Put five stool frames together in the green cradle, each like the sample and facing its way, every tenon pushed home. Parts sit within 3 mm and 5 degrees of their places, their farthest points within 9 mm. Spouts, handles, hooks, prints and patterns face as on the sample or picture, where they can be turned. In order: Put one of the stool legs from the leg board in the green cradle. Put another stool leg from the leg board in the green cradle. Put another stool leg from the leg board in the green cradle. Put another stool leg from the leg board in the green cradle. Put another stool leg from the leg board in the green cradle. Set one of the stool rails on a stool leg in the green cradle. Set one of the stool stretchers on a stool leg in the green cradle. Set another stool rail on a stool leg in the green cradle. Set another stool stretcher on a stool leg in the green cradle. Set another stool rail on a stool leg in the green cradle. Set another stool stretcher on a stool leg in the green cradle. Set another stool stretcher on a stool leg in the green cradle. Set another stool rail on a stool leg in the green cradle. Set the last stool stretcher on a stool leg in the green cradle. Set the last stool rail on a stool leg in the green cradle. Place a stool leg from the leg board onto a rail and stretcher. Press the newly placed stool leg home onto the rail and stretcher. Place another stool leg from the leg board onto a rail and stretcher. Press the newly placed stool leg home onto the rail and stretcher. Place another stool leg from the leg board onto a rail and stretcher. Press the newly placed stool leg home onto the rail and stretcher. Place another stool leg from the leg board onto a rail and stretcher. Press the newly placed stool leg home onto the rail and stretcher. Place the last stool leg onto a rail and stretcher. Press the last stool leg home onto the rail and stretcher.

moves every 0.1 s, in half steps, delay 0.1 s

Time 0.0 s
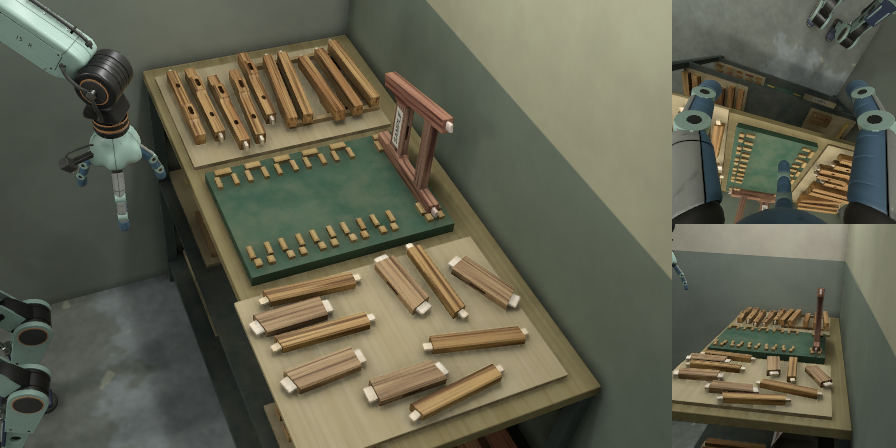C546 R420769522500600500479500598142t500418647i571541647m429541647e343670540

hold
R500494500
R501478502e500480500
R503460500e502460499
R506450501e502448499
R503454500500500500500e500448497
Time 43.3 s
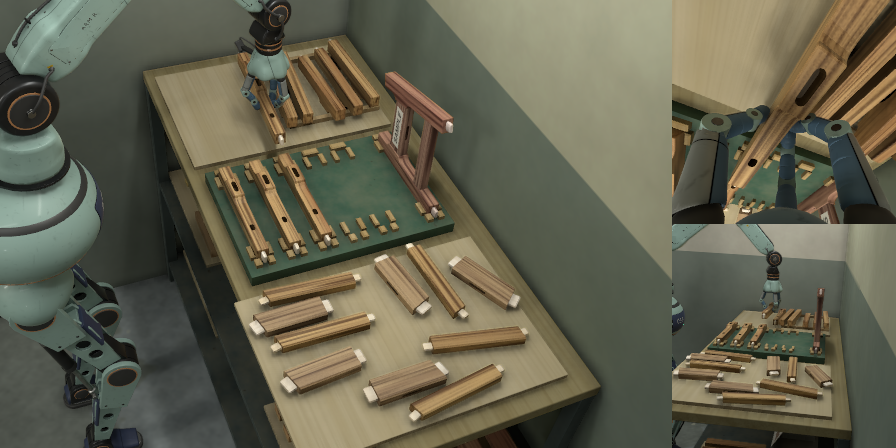C546 R481804635500600499594500535017t500474646i506510641m494510641e428683597

R573496403497498503500
R572500402497498503500
R575502399497496503500
R574506398
R571510400497496500500
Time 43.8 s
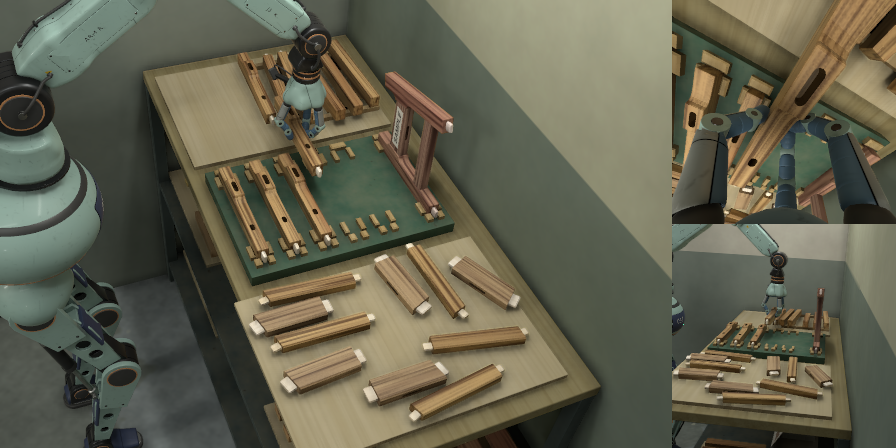C546 R502803608498600497593504538017t500474646i506509641m493509641e438688584

R566512404499496498500
R559516415t500536478i499475491m502475490
R548520429
R531522456
R516522479
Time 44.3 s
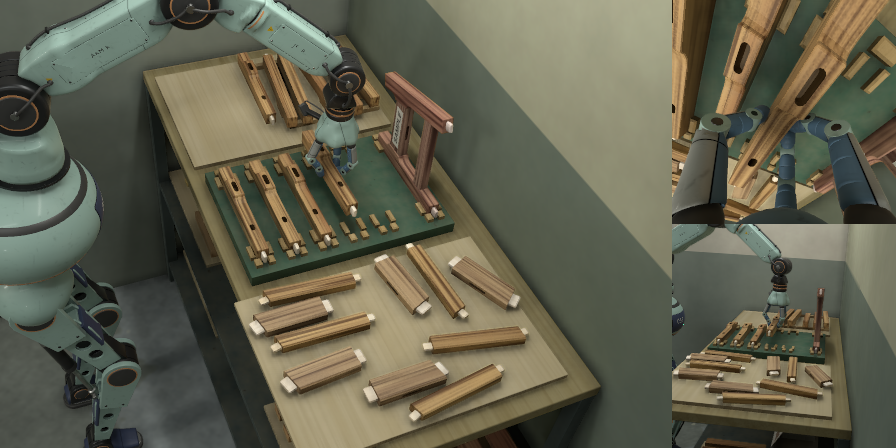C546 R519807584497600496592504540017t500474646i506510641m493509641e448697573

R503514495
R502504499
hold
R500500500498500501500
hold
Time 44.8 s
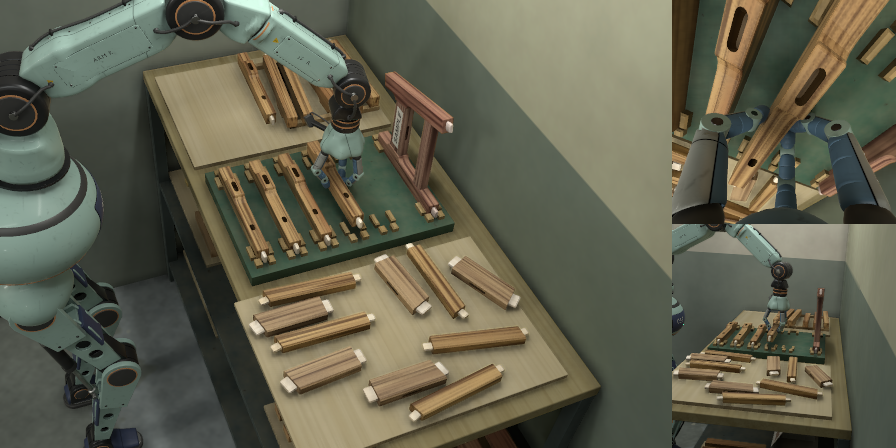C546 R521810581498600496592504540017t500474646i506510641m493509641e450700572

hold
Rt500536477m502475491
hold
hold
R501506502503500497500
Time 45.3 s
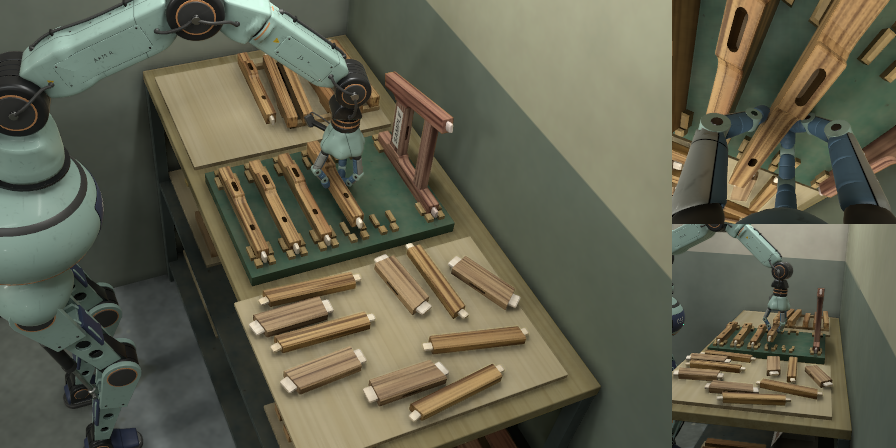C546 R521810581497600495592504540017t500474646i506509641m493509642e450700572

R503512503505500496500
R501516502
R500516500
R500514503499498498500
R498510507
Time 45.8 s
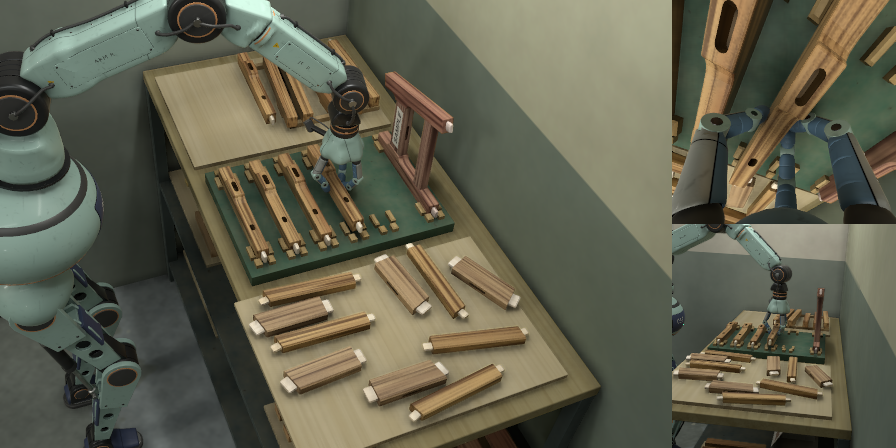C546 R521814581499600497592502540017t500474646i506509641m493509642e451701572

R498510504501500502500
R498510501505500503500
R502510499507500502500
R502508499
R500504500503500500500
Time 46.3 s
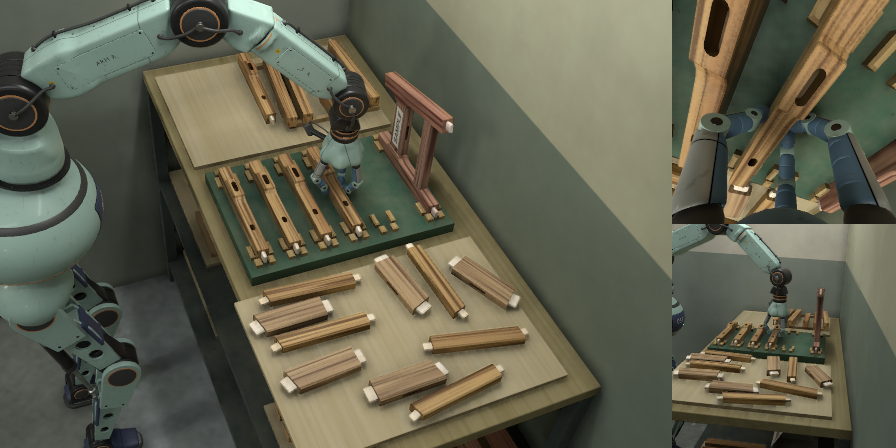C546 R521817582498600500592502540017t500474646i506509641m493509642e452703571

R500500500501500502500
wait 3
R500502500t500520491i497490497m503490496
Rt500499500i499500500m501500500
Rt500498500i502501500m498501500
Rt500496500i504502500m496502500
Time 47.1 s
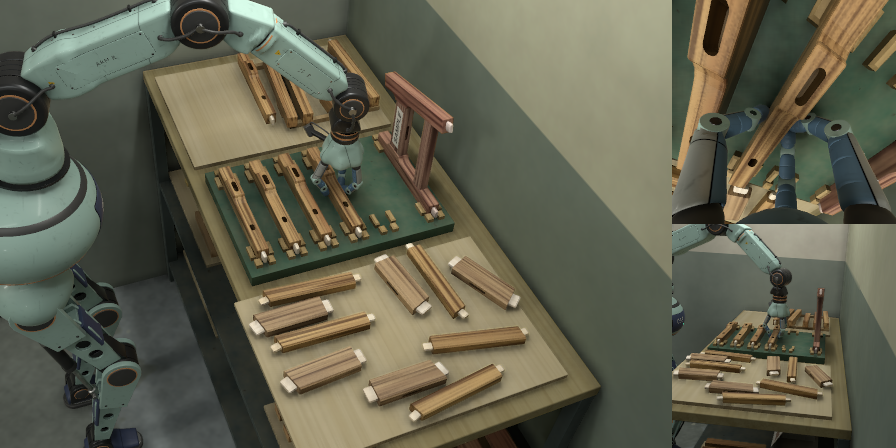C546 R521817582497600501592502540019t500472646i506510642m493510642e452704571

Rt500492500i515506502m485506502
R499500498t500490500i521508504m480507504
Rt500495500i517505504m483505504
Rt500502500
Ri504500501
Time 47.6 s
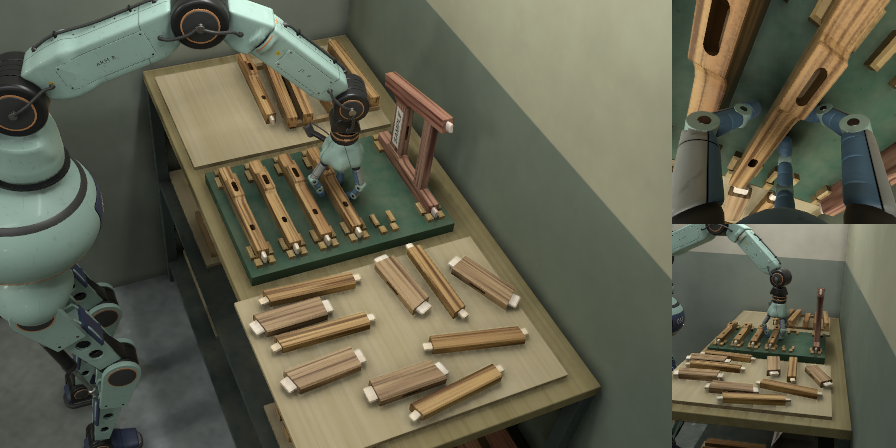C546 R521817582497600501592502540050t500463646i526517646m474517646e452704571

hold
R500496500
R498478501
R497458503
R490444516m499500500
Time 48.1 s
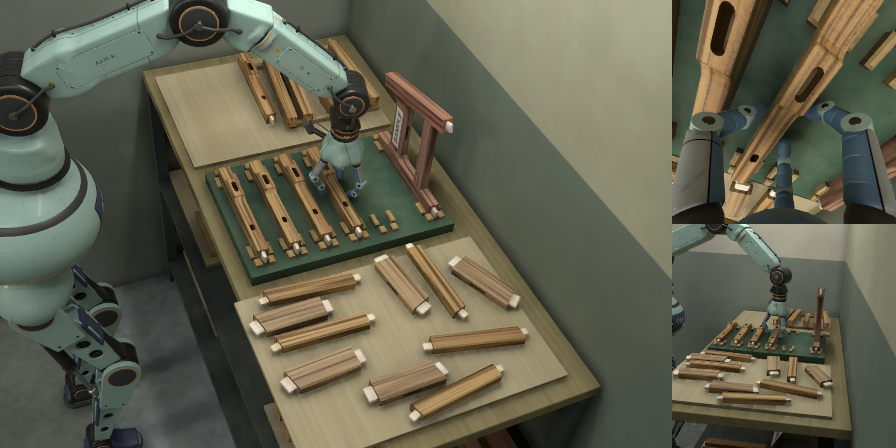C546 R521814582497600501592502540050t500466646i528517646m472517646e452703571

R484442537500502497500
R472460573
R462482604498504501500
R455498618
R452504620498504501500
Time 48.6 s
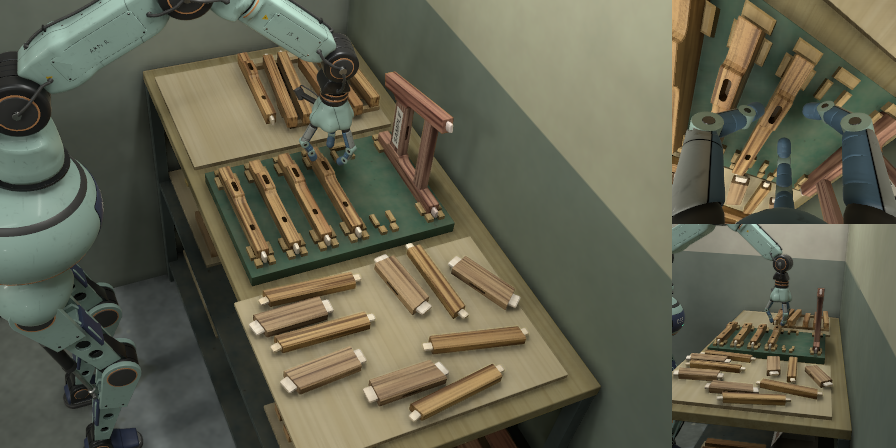C546 R514804600498600500592502538051t500466646i528517646m471517646e445694578

R448508619
R443508620500504500500
R442506618
R439506615500502500500
R435506613500502500500
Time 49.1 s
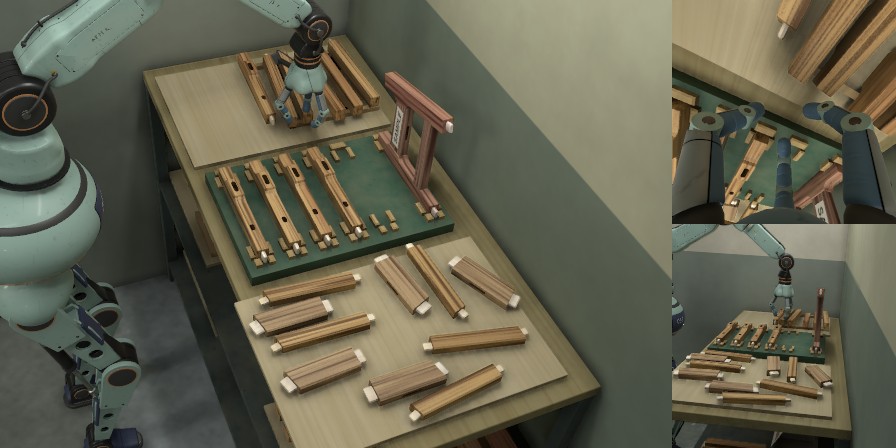C546 R498806632498600499593502535051t500466646i528517646m471517646e438693594

R431504611502502499500
R430500610502502499500
R428498604502502499500
R432500593503500497500
R440506575
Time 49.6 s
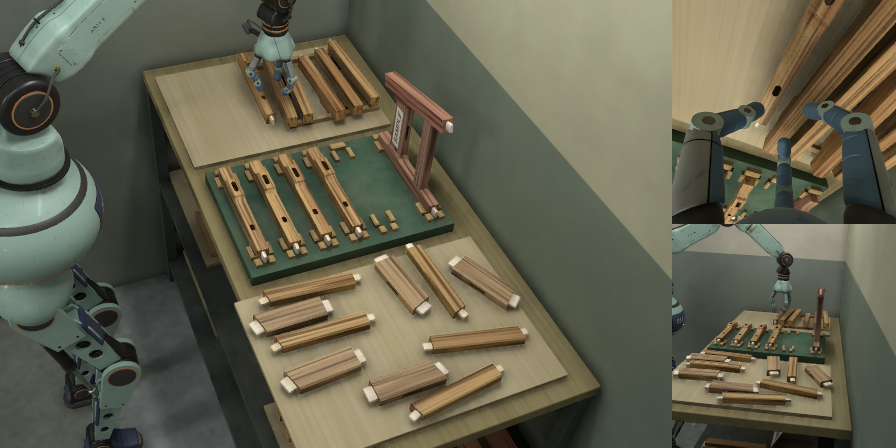C546 R479806661500600499594500534051t500466646i528517646m471517646e429695609

R461514547
R482520522501498502500
R494516508
hold
hold
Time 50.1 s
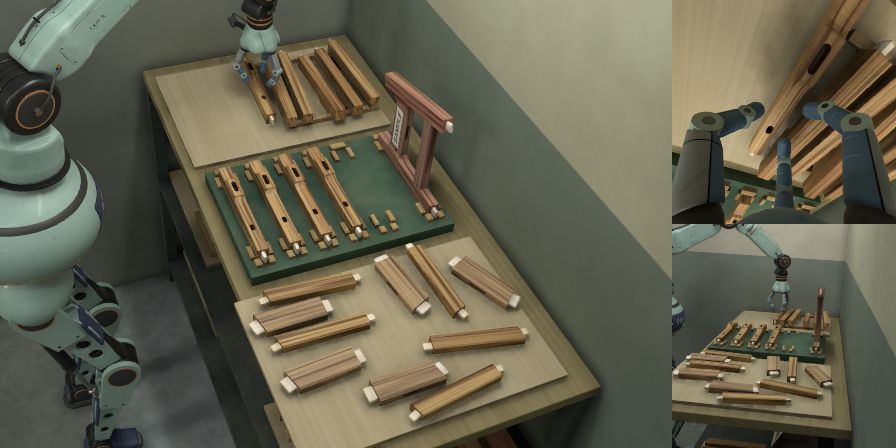C546 R472810670500600500594500535051t500466646i528517646m471517646e425697615

hold
hold
R502514499
R501526502
R501532502
R501528502
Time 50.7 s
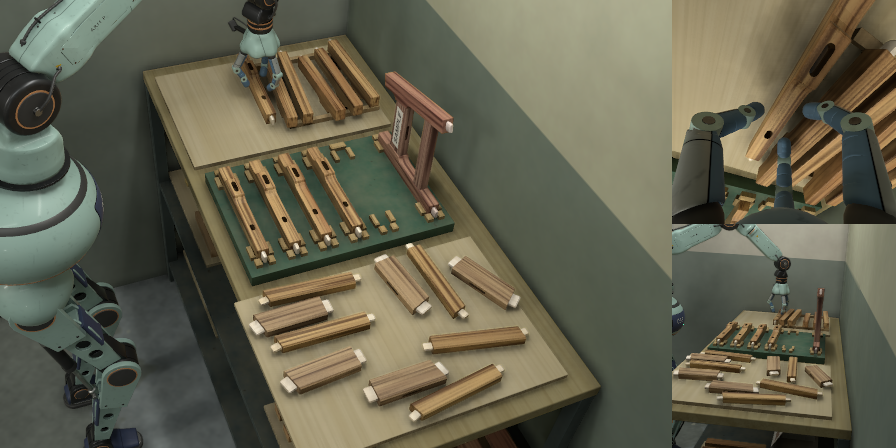C546 R472813670500600500594500535051t500466646i528517646m471517646e426699616

R500516500
R499506498
R489502496
R482502494
R489502496i501500500
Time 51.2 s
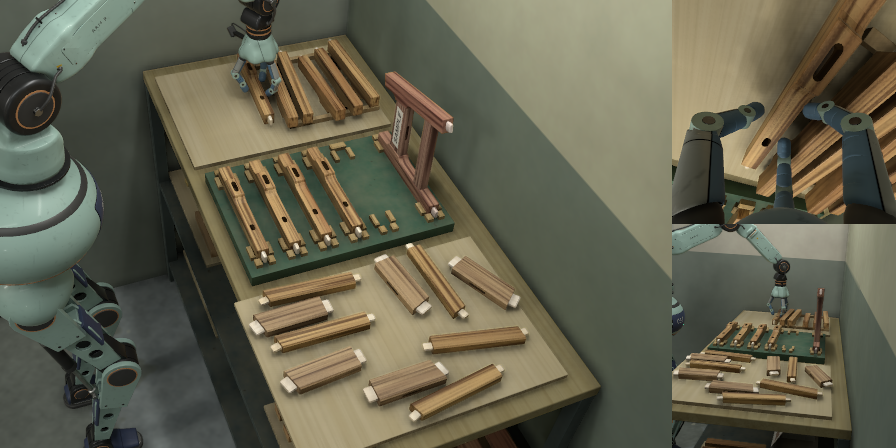C546 R471816669500600500594500535051t500466646i528517646m471517646e426700617

R500506500
hold
hold
hold
R497508513
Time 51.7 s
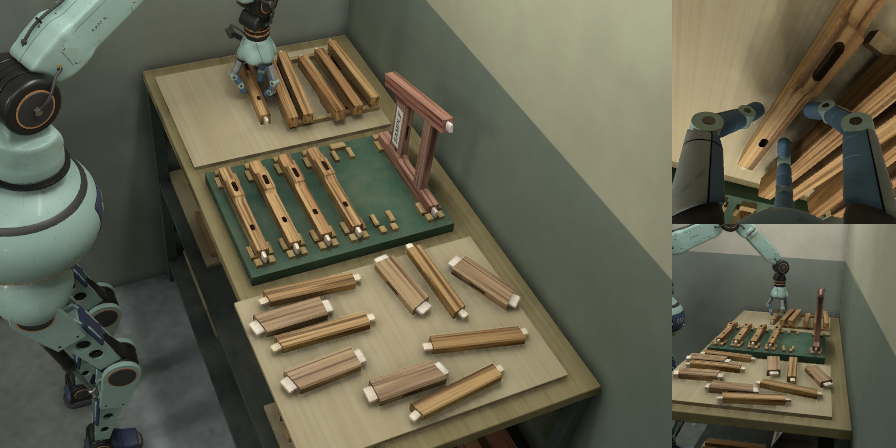C546 R470817669500600500594500535051t500466646i529517646m471517646e426700617

R492516525
R492520528
R494514524
R496508511
hold
